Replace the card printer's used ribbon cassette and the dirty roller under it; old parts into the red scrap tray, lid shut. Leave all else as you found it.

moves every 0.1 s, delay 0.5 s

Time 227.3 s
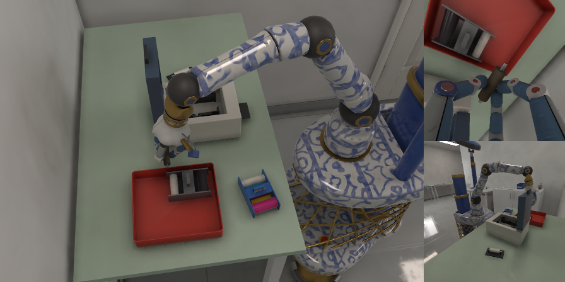C555 R462744402473596497405473487012t500480646i508508642m492509643e553679440

R497538493500499496500
R499526497500500498500t500512494i496494497m504493496
R500513500500500499500t500510496i499495499m502495499
hold
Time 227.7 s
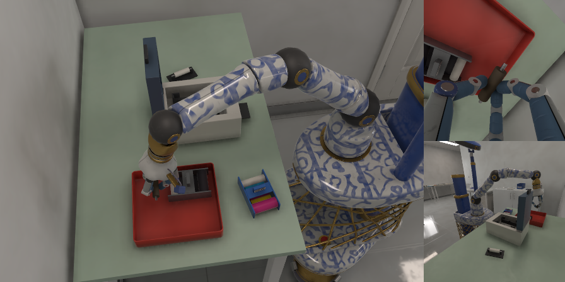C555 R457757386479598498403479487011t500480646i507508642m493508642e540692429

Rm502495498
hold
hold
hold
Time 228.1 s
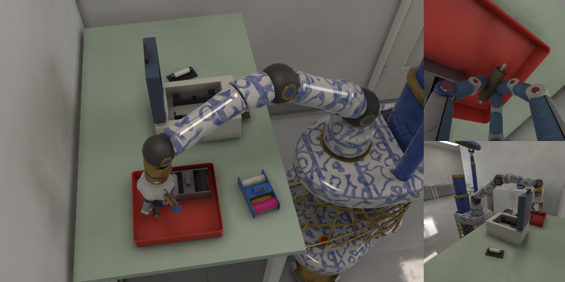C555 R456770384483599498402483486012t500480646i507508642m493508642e536698427

R500508500
R500517500
R500522501
R500524501
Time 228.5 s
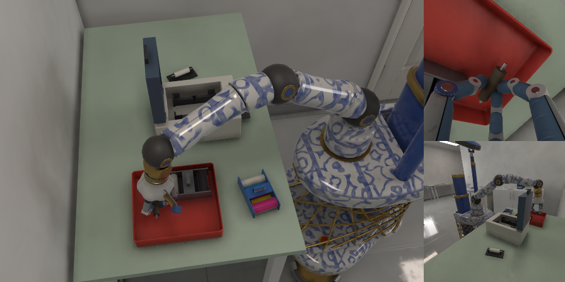C555 R456770384483599498402483486012t500480646i507508642m493508642e536698427

R500519500
R500511500
R500504500
hold
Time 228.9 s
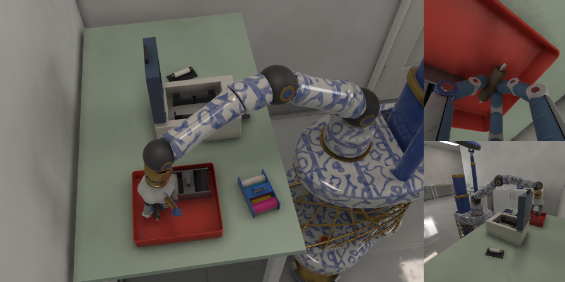C555 R456775384483599498402483486012t500480646i507508642m493508642e536699427

R500501500
Rt500511495i497494497m503494497
Rt500512495m504494497
R500500500t500508496i500496499m500496499
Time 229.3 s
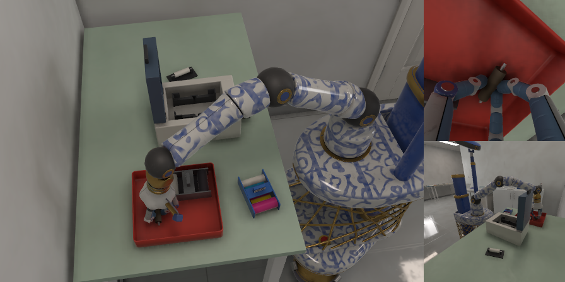C555 R456782385483599498402483486012t500480646i507508642m493508642e534701427

Rt500502499i507501503m493500503
R500499500t500497500i512503504m488503504
Rt500497500i513503504m487503504
R500498500t500497500i511502503m489502503
R500497500t500497500m494502501
R500490500i503501500
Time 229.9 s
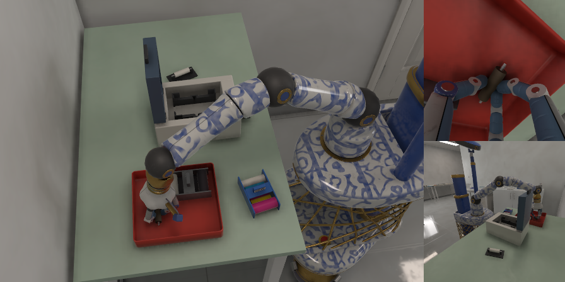C555 R456782385483599498402483486012t500480646i507508642m493509642e534701427

R500481501i500501500m500501500
R501469506500502500500
R502459511500503499500
R505454518500503499500e509484513
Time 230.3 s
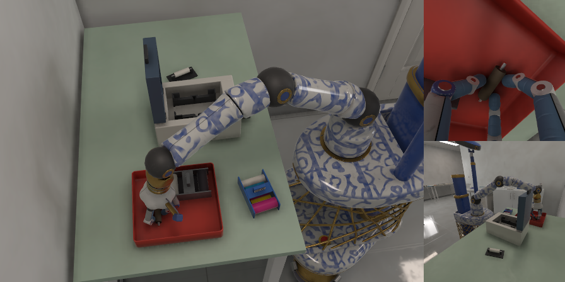C555 R456782384483599498402483486029t500477646i520511646m480511647e534701427

R509455523500504499500
R514460531501506499500
R518467536501506499500
R522476541500506499500
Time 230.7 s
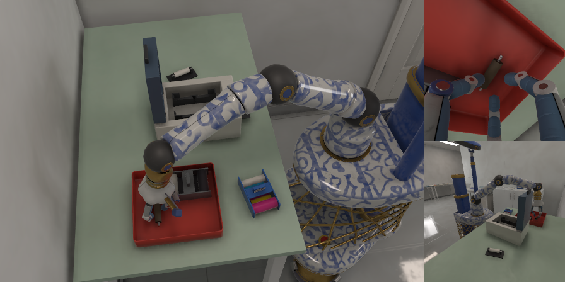C555 R456773386483599498402483488034t500475646i522512647m478513647e536698428

R525484544500507498500
R526491545500507498500
R527496546500506498500
R528498546501506498500
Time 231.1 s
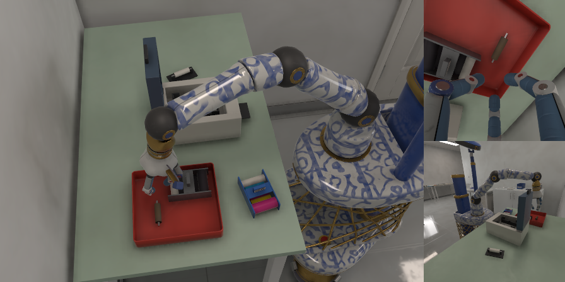C555 R461752398484599499401484495034t500475646i522513647m478513647e545685437

R527498546501507498500
R524499548500507498500
R521499549500507498500
R517498550500507499500
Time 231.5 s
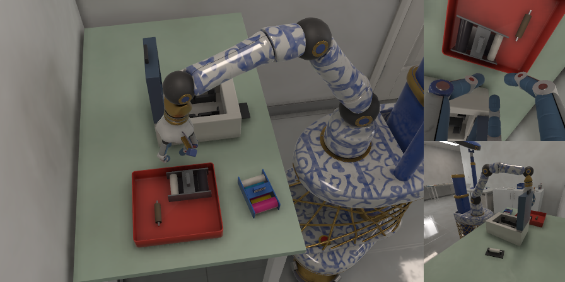C555 R471746415485599500401485504034t500475646i522513647m478513647e556676444

R513498551500507499500
R507498552500508498500
R502498553501508498500
R497498553501508498500
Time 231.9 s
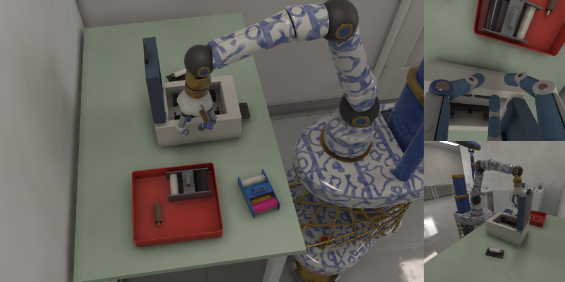C555 R484745438487599501402487515034t500475646i522513647m478513647e573668451

R493498552500508498500
R488498551500508499500
R483498550500508499500
R479499549500508499500
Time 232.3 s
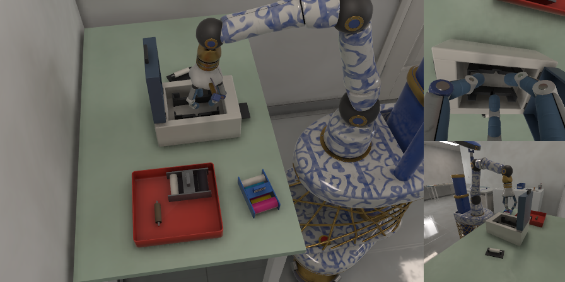C555 R489744458488599502404488525034t500475646i522513647m478513647e576667454

R476501548500509499500e470521525
R475505546500511499500e468526526
R476511544500514499500e467530524
R479518536500516499500
